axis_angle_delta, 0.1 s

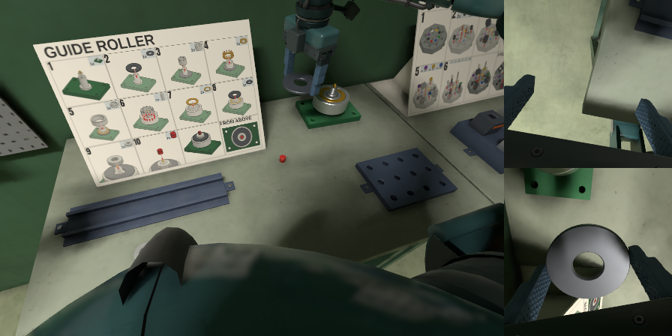R 546 -280 165, -1 0 -100, -97 -26 0, 85. L 300 352 146, 0 0 -100, 0 -100 0, 110. Base. Head -17 52. Camera 102 -22 466, 59 -18 -78, -29 -96 0

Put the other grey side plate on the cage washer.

right position: 1.8 -5.2 0.7; rotation: -0.84 -0.50 -0.21 0.3; gripper: 8.1
left position: 0.0 0.0 0.0
base: 0.0 0.0 0.0
